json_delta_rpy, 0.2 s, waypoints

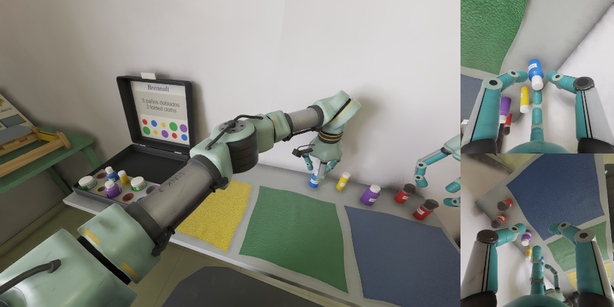R 531 -331 171, 0 0 -100, -53 85 0, 45, tips 0 -31 147, 27 15 147, -27 15 147. L 632 -99 70, 18 -9 -98, 50 86 1, 36, tips 0 26 146, 23 -13 146, -22 -13 146. Base. Head 20 36. Camera 109 27 475, 76 28 -59, 34 -94 0

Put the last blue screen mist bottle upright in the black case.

{"right": {"position": {"x": 0.0, "y": -0.1, "z": 0.0}, "rotation": {"roll": -0.1, "pitch": 0.0, "yaw": 0.0}, "thumb": {"thumb_x": 0.0, "thumb_y": 0.0, "thumb_z": -0.4}, "index": {"index_x": 0.3, "index_y": 0.2, "index_z": 0.1}, "middle": {"middle_x": -0.3, "middle_y": 0.2, "middle_z": 0.1}}, "left": {"position": {"x": -0.1, "y": 0.5, "z": -0.2}, "thumb": {"thumb_x": 0.0, "thumb_y": -1.1, "thumb_z": 0.0}, "index": {"index_x": 0.1, "index_y": 0.0, "index_z": -0.1}, "middle": {"middle_x": 0.1, "middle_y": 0.0, "middle_z": -0.1}}}
